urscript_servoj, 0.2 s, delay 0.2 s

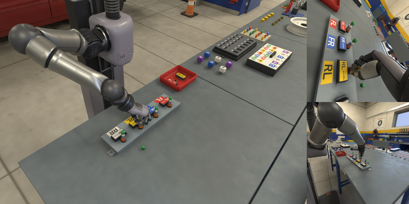R joints 160 59 5 123 127 26 151, 427 -190 903, 0 0 -100, 65 76 0, 6, tips 13 29 105, 20 46 105, 6 49 106, -8 36 47. Torso joints 715. Base. Camera 830 -577 1524, -49 55 -68, 72 69 4
servoj([2.7909, 1.0370, 0.0918, 2.1427, 2.2133, 0.4583, 2.6353])
rq_move(235)
set_thumb([0.013, 0.029, 0.105])
set_index([0.020, 0.046, 0.105])
set_middle([0.006, 0.049, 0.106])
set_ring([-0.008, 0.036, 0.047])
set_torso([0.715])
set_base([0.000, 0.000, 0.0000])

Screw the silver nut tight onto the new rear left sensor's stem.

servoj([2.7644, 1.0686, 0.1288, 2.1224, 2.2250, 0.5023, 2.5758])
rq_move(237)
set_thumb([0.013, 0.028, 0.105])
set_index([0.020, 0.047, 0.105])
set_middle([0.005, 0.050, 0.106])
set_base([0.000, 0.000, -0.0002])
